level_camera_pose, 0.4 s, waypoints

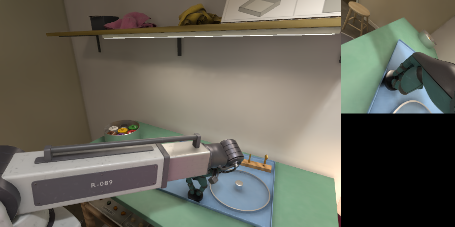R 79 555 584, 0 100 0, -81 0 58, 6, tips 15 36 122, 23 57 122, 6 57 123, -8 30 73, -16 31 64. Base. Camera 586, -1 38 93, 100 3 0
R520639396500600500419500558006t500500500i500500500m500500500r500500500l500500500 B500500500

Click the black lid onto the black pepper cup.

R519639396501600500419501559000t501509497i499495499m500494498r500498494l500499495
